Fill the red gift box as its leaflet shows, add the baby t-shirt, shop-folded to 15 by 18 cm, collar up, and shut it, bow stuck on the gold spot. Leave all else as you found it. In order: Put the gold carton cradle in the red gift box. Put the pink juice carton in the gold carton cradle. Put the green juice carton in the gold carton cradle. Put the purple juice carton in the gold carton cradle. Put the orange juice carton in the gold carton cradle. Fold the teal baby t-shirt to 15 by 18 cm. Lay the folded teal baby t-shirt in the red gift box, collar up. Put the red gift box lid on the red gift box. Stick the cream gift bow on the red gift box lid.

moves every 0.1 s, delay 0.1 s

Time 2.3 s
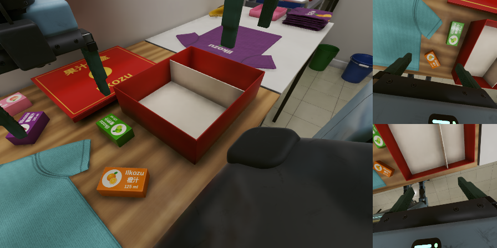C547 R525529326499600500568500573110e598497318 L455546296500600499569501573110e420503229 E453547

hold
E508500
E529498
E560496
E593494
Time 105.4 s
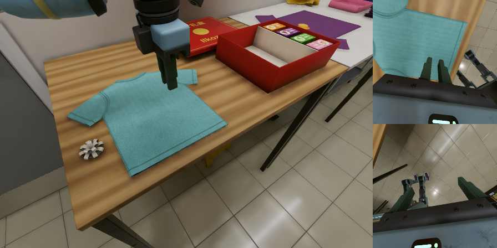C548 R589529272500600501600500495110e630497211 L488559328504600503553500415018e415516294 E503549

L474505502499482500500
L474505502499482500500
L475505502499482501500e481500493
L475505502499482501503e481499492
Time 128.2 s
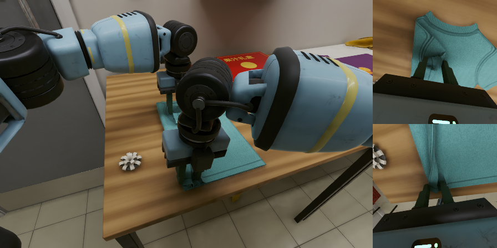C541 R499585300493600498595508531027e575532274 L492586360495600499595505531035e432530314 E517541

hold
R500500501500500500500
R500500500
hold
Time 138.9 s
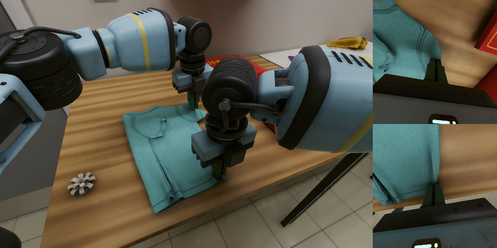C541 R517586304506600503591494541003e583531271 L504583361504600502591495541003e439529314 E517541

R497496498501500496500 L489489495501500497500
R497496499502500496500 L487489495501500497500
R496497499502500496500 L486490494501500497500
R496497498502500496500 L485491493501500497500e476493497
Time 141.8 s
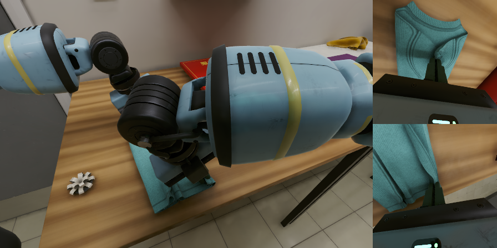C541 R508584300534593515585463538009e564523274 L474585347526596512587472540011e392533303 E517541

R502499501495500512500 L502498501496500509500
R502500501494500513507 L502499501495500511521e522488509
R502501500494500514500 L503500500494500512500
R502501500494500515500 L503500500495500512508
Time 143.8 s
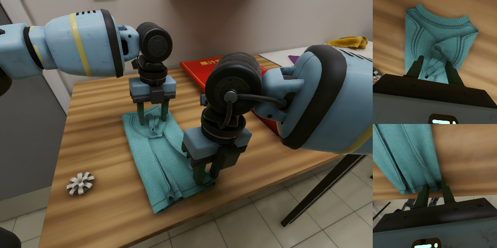C541 R508583299486599494590515541031e585535271 L473584345487599494590514541054e413527311 E517541

R494495498 L490498495
R493496497 L490498495
R491498496 L489498495
R489500495 L489498495
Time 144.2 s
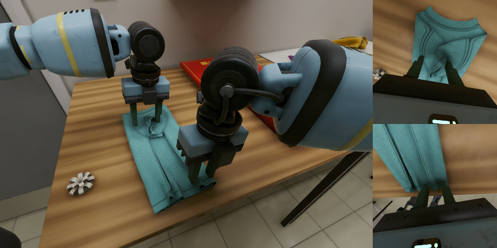C541 R505581298486599494590515541031e583534272 L469584343486599494590515541054e408526309 E517541

R489502495 L488500495
R490503495 L488501495
R491504496 L487502494
R492505496 L487502494e488499495
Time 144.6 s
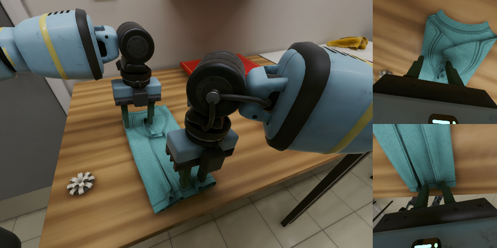C541 R501582296486599494590515541031e581535273 L464584341486599494590515541054e404527308 E517541

R492505497 L488503494e488497494
R493504497 L488503494e489500495
R495503498 L488502494
R496501498 L488500495
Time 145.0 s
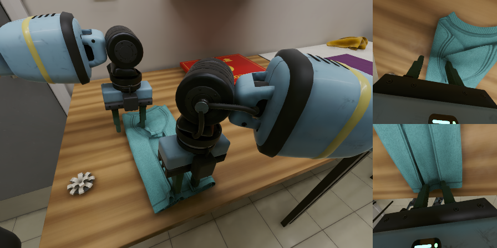C541 R497584295486599494590515541031e578536274 L458585338487599494590515541054e397527305 E517541

R496497498 L489496495
R497492498 L491492496
R498486500 L494485497
R499482500 L496480498
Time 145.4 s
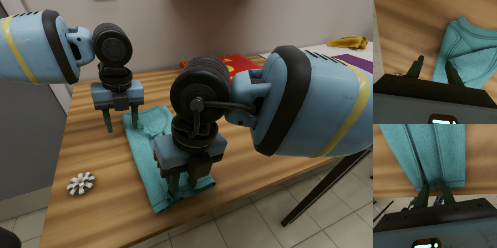C541 R496581294486599494590515541031e577534274 L454581337487599494590515541054e393526303 E517541

R500478500e498485498 L498475499e499495498
R500477500 L499473500e501488497
R500480500 L500479500
R500486500 L500486500
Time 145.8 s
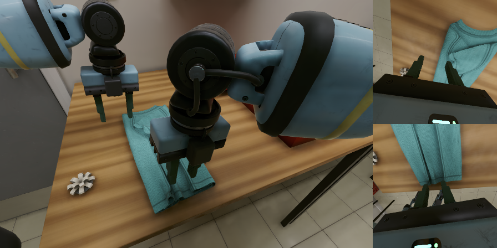C541 R496572294486599494590515541031e576528273 L453571337486599494590515541054e394522302 E517541

L500494500
R500498500
hold
R500500500
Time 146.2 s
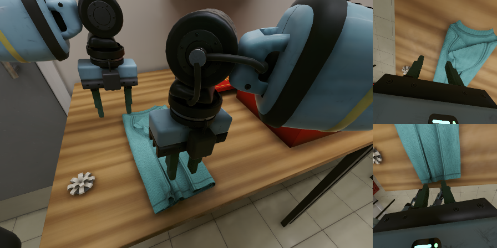C541 R496570294486599494590515541031e576527273 L453570336486599494590515541054e394522301 E517541

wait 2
B500499503
B500495510
B501490521
L501499499 B502484532
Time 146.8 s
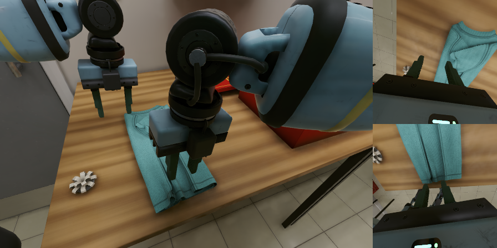C541 R496570294486599494590515541031e576527272 L453570336486599494590515541054e394522302 E517541

B504479542
B504475551
B505471559
B506468566
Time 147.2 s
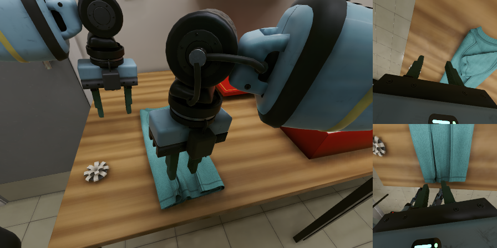C541 R496570294486599493590515541031e576528273 L453570336486599494590515541054e394522301 E517541

L501500500 B506466570
B506465573
B507464574
B507465573
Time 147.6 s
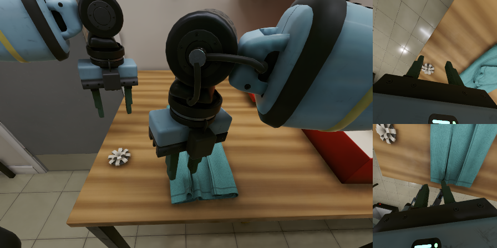C541 R496570294486599494590515541031e576528273 L453570336486599494590515541054e394522302 E517541

B506466570
B506468567
B505470561
B504474554
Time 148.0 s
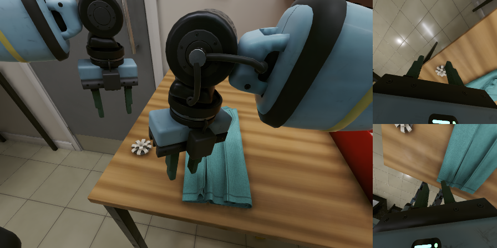C541 R496570294486599494590515541031e576528271 L453570336486599494590515541054e395522304 E517541

B504478545
B503483535
B502488525
B501494514
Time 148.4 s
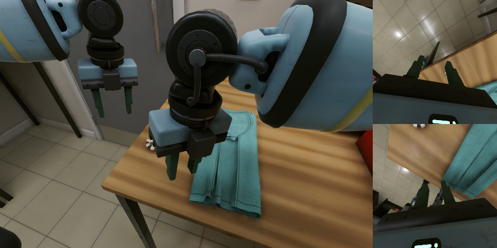C541 R496570294486599494590515541031e575527273 L453570336486599494590515541054e393522301 E517541

hold
hold
hold
hold
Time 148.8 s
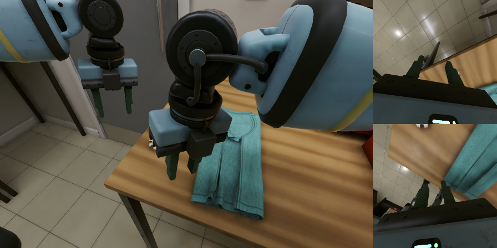C541 R496570294486599494590515541031e576528273 L453570336486599494590515541054e394522301 E517541

hold
R499500500500501501500
R498499499498503502500
R496498497496505504500e502498499
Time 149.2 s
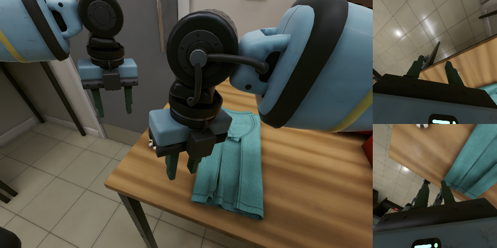C541 R496570294485599493591517539031e576528273 L453570336486599494590515541054e394522301 E517541

R494496496495508507500e507496497
R492494496493512509500e509495496
R490491495490516511500e511494495
R487488496487519514500e513494494
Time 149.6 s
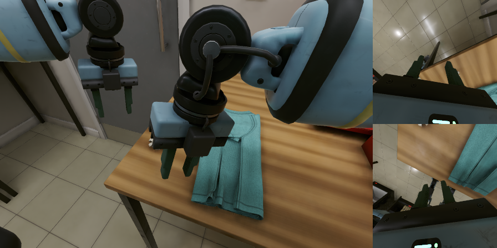C541 R492567292470595486593532520031e579526271 L453570336486599494590515541054e394522301 E517541

R485482498485523516500e515494493
R485478501482526517500e516494492
R485471505480529518500e516492491
R486466510477531520500e518493490
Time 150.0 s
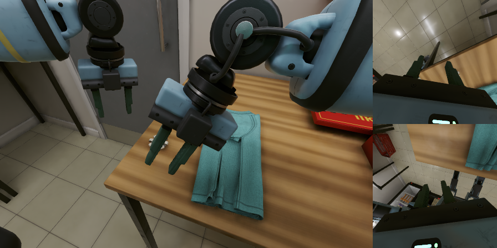C541 R485558292441579480581554475031e586522268 L453570336486599494590515541054e394522301 E517541

R489460517474533521500e518492489
R494456526472536522500e521494487
R500452534470538524500e520492486
R508451541468537525500e520492485
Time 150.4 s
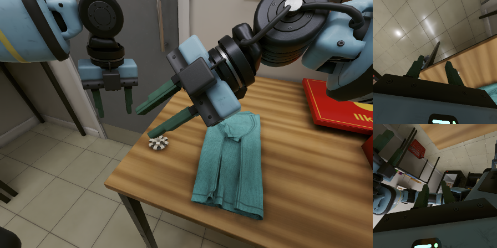C541 R483539303412547493533550420031e594519263 L453570336486599494590515541054e394522301 E517541

R518450548467538527500e520493484
R529452553466538528500e520493483
R540457555466537529500e520495483
R550463555467535530500e519496483
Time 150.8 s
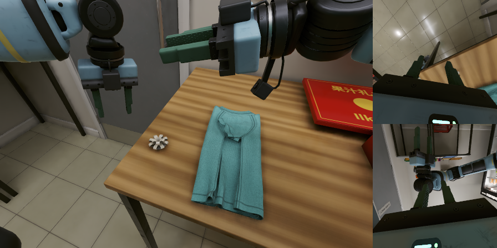C541 R494518325406514530470502405031e602516255 L453570336486599494590515541054e394522301 E517541

R558470553468534531500
R563478549470532530500
R567485543472530530500
R567492535475528529500
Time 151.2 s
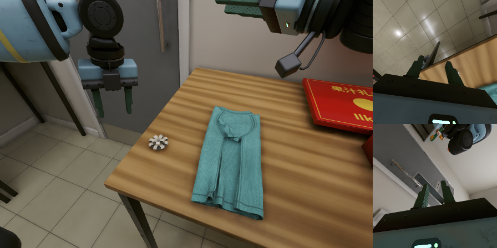C541 R518509344424499565445449434031e608515250 L453570336486599494590515541054e394522301 E517541

R565498528478526527500
R560502521480524524500
R554505515483521521500e508498489
R547507510486518519500e508502491
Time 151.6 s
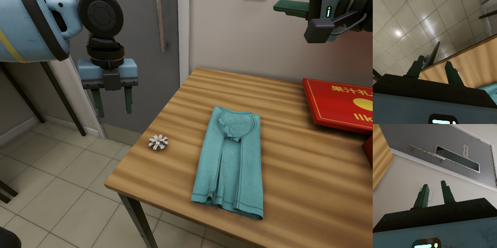C541 R545508355454500589456413477031e613513243 L453570336486599494590515541054e394522301 E517541

R538508507489514515500
R529506504492511512500
R519505502494508508500
R510503500497504504500
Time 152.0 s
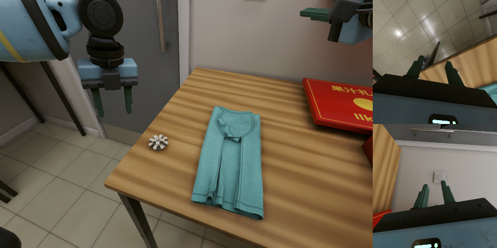C541 R561511358472507596474403500031e616513239 L453569336486599494590515541054e394522301 E517541

R504500500
hold
hold
hold
hold
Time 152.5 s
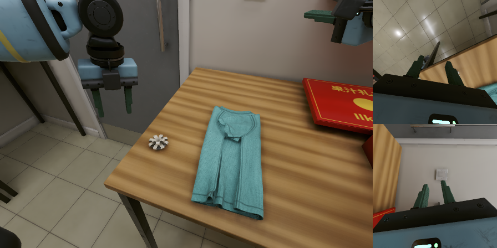C541 R562511358473507596475403500031e616513239 L453569336486599494590515541054e394522301 E517541

R507504508497505502503 L504500502500504500500
R513509516493509504500 L509501503500508499497
R515511518492510505500 L514501505500512498500
R515511516492510505500 L517501507500516498500
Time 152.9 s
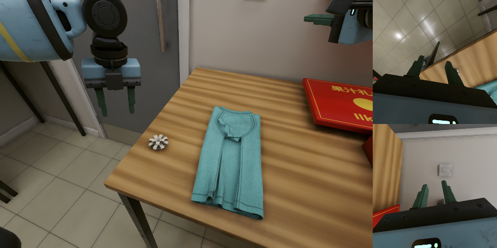C541 R567514363482514597481402510034e613511242 L457570338487599496594514531051e396522303 E517541

R514512515492510504500 L519502507500518498500
R512514514492510504500e490502513 L519502507501518498500
R510516512491509505500e491504513 L518501508501518498500
R509517510490509505500 L519501508500518498500
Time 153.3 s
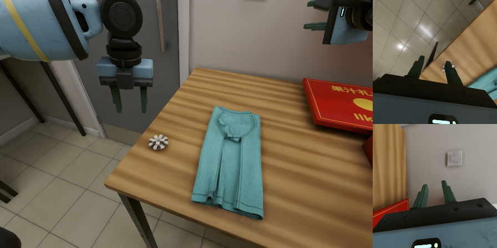C541 R572521369495525597490404525034e609512247 L465570341489599499599511504051e402522306 E517541

R509517508490508504500 L519502507500518498497
R507518507490508504500 L519501507500518498496
R506519506490508505500 L519501507500518498500
R504520505489507505500 L519501507501517498500e513500504
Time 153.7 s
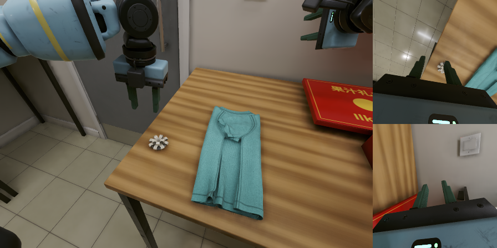C541 R575528373504540592501408540034e604512252 L473571344492600501597508477047e409523309 E517541

R502520504489506505500 L519501507501517498500e515498504
R501520502489506505500 L519501507500518498500e515500504
R499521500488506505500 L519502507500518498497e514502504
R497521499488505505500 L520502507500518497500
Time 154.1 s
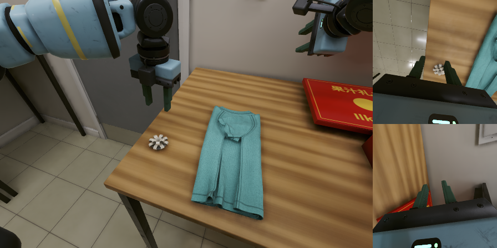C541 R575537374508556583512417555034e599513257 L482572347496600503588505452044e415523310 E517541

R495521498488504506500 L519501507500517498500
R494522496488504505500 L519501507501517498500
R495520496488503504500 L519501507501518498500
R496518496489503503500 L519502507500518498500
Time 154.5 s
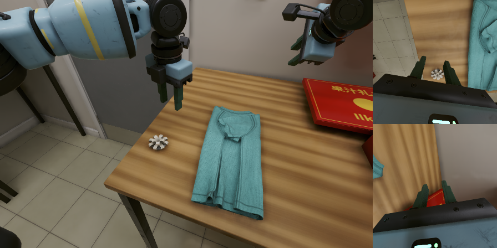C541 R573547373507570571521429568034e594516261 L490572350500600504572503431044e422525312 E517541

R496517496489503502500e486502509 L519502507500518498497
R495518495489503502500 L519501507500518498500
R493517494489502503500 L519501506501517498500
R493518492489502503500 L520501506501517498500
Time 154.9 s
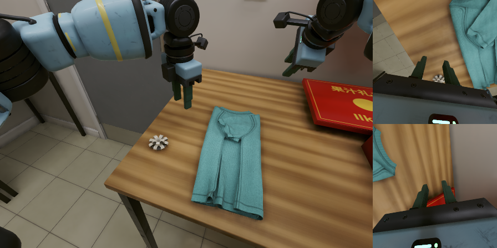C541 R571555370507581558526443578034e589518265 L499573353504600503551501414041e429527313 E517541

R492516491489502503500 L519501507500518498500
R490516491489501503500 L519501507500518498497e519502500
R489516491489501503500 L519502506500518497500e519501500
R489516490488500503500 L519501506501518497500
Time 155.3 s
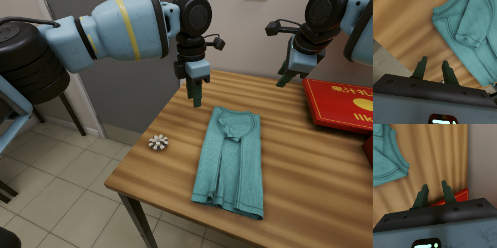C541 R567561366504590543530457585034e584521268 L507573355508600501526499403038e438528313 E517541

R488515488488500504500 L519501507501517498500
R487514488489500505500 L519501507501517498500
R487514487489500505500 L519502506500518498500
R486513486488499504500 L519502506500518498496
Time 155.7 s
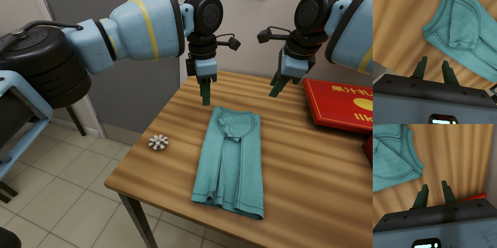C541 R561568361497596527532475591034e578525271 L515574358511599499500499400038e448530313 E517541

R484512486488498505500 L519501506501518498500
R484512486489498505500 L518500506501517498500
R484511485489498505500 L515501505500514499500
R485509485489498505500 L511501503500510499500
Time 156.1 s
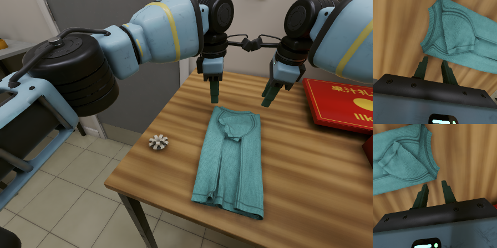C541 R555573355490599510530493595034e572529274 L523574361513599496475499403034e461531310 E517541

R490505491493499504500 L505501502501505499500
R497501497 L501500501
L500500500500500500500
hold
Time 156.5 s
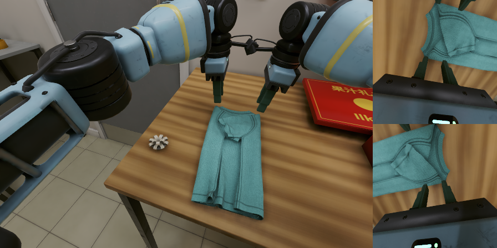C541 R552574353486599504529501596034e570530275 L524574361514599496471500404034e463532309 E517541

hold
hold
R498509500500500500504 L501509499500500500504
R496518500e506505500 L502519497
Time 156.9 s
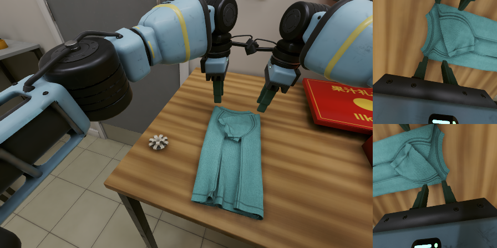C541 R552575353486599504529500596037e571531275 L524576361513599496471500404035e463532309 E517541

R497522500e506505500 L502523498
R499519500 L500521500
R500517499 L500518500
R501513500 L500514500
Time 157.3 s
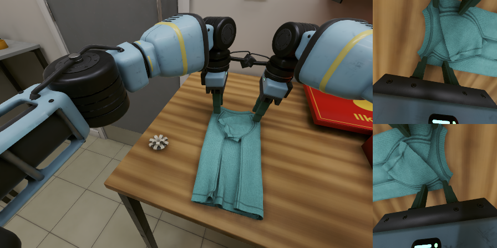C541 R551584352486599504529501596038e573534275 L525585360513599496471500404038e461537310 E517541

R501510500 L500511500
R500507500 L500508500
R500505500 L500505500
R500505500 L500504500
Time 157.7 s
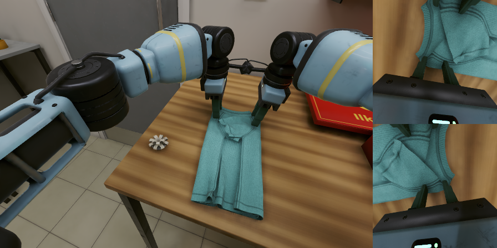C541 R551587353486599504529500596038e574535275 L525588360514599496471500404038e460539311 E517541

hold
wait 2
R499504499500500499496 L500502499500500500495
R499503497500500499490 L499502498500500500490
R499503497 L499502497
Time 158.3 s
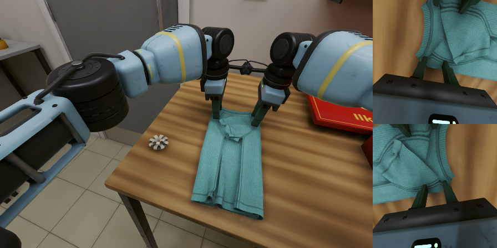C541 R551587352487599504529500596029e575535275 L525589360514599496471500404028e459540312 E517541

R500503498500500500497 L499502498500500500497e496496502
R500503498 L499502498
R499503498500500500496 L499502498500500500496
R499503498 L499502498
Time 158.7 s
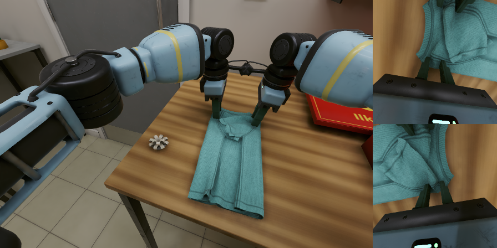C541 R551587351487599504530500596022e577534274 L524589359514599496471501404022e457538312 E517541

R499503498500500500496 L500502498499500501496
R499503498 L499502498
R500503498499500500496 L499502498500500500496
R499503497 L499502497
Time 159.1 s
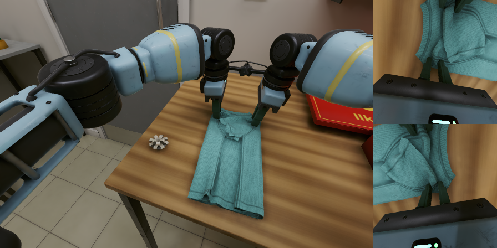C541 R550587350487599504530500596014e578534274 L524589358513599496470500404014e456538312 E517541

R499503497500500500493 L499502497500500500493
R500503497500500500493 L499502497500500500493
R500503498
hold
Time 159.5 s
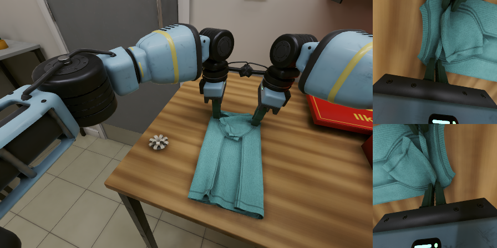C541 R550587349487599504529500596006e580534273 L524589357514599496471501404005e454538313 E517541

R500503499
hold
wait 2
R500499499500500500500 L500498499
R500495499501500500500 L499494499501500500500
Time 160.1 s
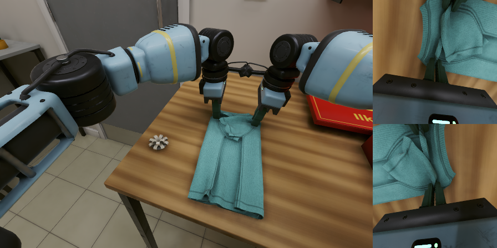C541 R550587349487599504529500596006e580533273 L524589357514599496471501404005e454538313 E517541

R500490499502500500500 L499489499502500500500
R499486498503500499495 L499486498503500499500
R498484496504500499500 L499484496503500499500
R499482495504500499500 L498482495504500499500
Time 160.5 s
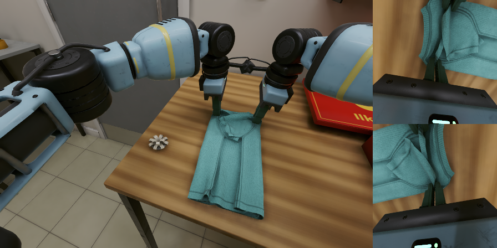C541 R550582348488599508529496596004e583530271 L523584356514599500470504405005e451535313 E517541

R499482493504500499500e511484492 L498481493504500499500
R497482491504500499500e512483490 L498483490504500498500
R496484489504500499500e512484490 L496484489504500498500
R496484488504500499500e512486490 L496484487504500499500
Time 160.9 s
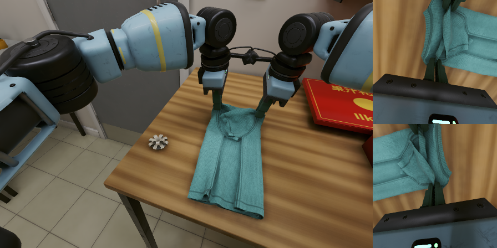C541 R549575344489598514529490595004e589523267 L522576352517598506471511405005e444531313 E517541

R496486485504500498500 L496486486504500499500
R496486484504500499500 L495486485504500499500
R495487483504500499500 L495487483504500499500e483489498
R494488482504500499500 L495488481504500499500e485488498
